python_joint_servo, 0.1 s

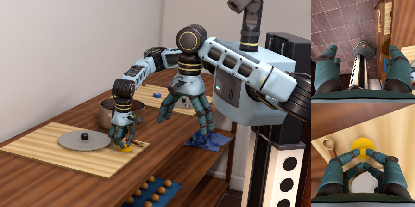R joints 67 58 -85 112 73 -82 22, 423 -221 814, 0 0 -100, 83 55 0, 10, tips 19 -13 130, 19 13 130, -19 6 128, -19 -5 128. L joints 125 74 -98 107 -72 112 -15, 402 348 1107, -1 0 -100, 63 -78 0, 112, tips 19 66 131, 19 -66 131, -19 -66 131, -19 66 131. Torso joints 664. Base. Camera 854 1457 1536, -30 -90 -30, -95 30 6
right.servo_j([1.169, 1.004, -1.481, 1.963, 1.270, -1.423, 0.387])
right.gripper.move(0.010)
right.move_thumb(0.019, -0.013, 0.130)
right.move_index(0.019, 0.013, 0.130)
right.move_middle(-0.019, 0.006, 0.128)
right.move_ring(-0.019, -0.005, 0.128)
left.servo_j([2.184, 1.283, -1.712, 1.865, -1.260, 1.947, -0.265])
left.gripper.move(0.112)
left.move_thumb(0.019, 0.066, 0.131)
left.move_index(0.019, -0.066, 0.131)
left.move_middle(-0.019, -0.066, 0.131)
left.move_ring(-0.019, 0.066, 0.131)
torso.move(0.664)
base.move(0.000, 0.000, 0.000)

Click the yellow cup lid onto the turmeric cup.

right.gripper.move(0.000)
right.move_thumb(0.019, -0.003, 0.126)
right.move_index(0.019, -0.003, 0.122)
right.move_middle(-0.019, -0.005, 0.122)
right.move_ring(-0.019, 0.006, 0.122)
